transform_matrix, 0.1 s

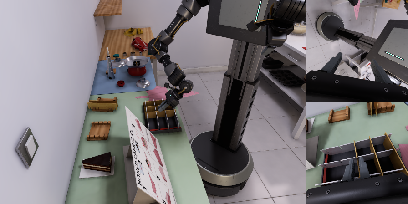R 446 -249 73, 54 -49 -68, -67 -74 0, 14. L 376 202 567, -61 -35 -71, -61 -35 71, 80. Base. Camera 1207 404 851, -59 -55 -59, -67 74 -3
right matrix: 0.508 -0.668 0.544 0.446 -0.456 -0.744 -0.488 -0.249 0.731 0.000 -0.683 0.073; gripper: 0.014
left matrix: 0.499 -0.614 -0.611 0.376 -0.867 -0.354 -0.351 0.202 -0.001 0.705 -0.709 0.567; gripper: 0.080
base: 0.000 0.000 0.000

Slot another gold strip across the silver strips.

right matrix: 0.496 -0.678 0.542 0.459 -0.460 -0.735 -0.498 -0.278 0.736 -0.002 -0.677 0.098
left matrix: 0.498 -0.615 -0.611 0.376 -0.867 -0.354 -0.351 0.202 0.000 0.705 -0.709 0.567
